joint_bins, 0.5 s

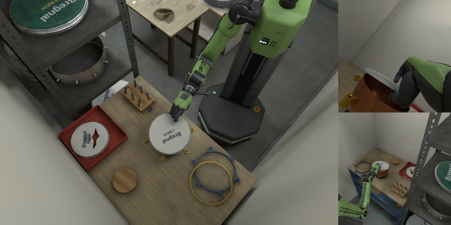R joints 12 17 118 -49 16, 616 -242 162, 71 -7 -70, 70 -7 71, 0, tips 17 35 107, 19 55 107, 7 44 66, -10 41 60. Torso joints 637. Base. Camera 1029 -81 1116, -41 -19 -89, -43 90 0

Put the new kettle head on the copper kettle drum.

123 129 131 131 129 55 128 120 127 127 134 128 128 127 132 128 127 131 128 128 128 128
